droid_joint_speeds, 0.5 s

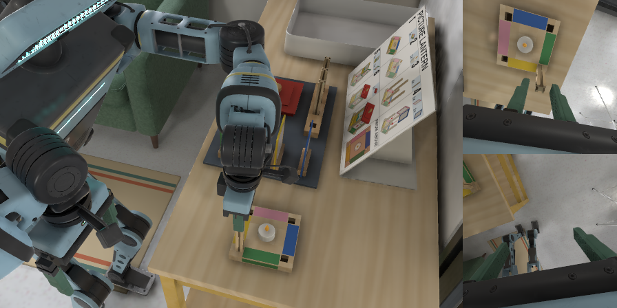R joints 151 59 -89 125 -60 103 -111, 365 -257 292, 0 0 -100, 0 -100 0, 110. L joints 122 8 -87 81 92 -94 83, 519 -14 145, 0 0 -100, 16 -99 0, 36. Torso joints 380. Base. Camera 695 -487 904, -26 61 -75, 92 39 0

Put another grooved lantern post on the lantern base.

[-0.02, 0.01, -0.01, 0.01, -0.02, -0.02, 0.00, 0.00, 0.09, 0.41, 0.10, 0.26, 0.11, -0.14, -0.16, 0.67, 0.009, 0.000, 0.000, 0.000]
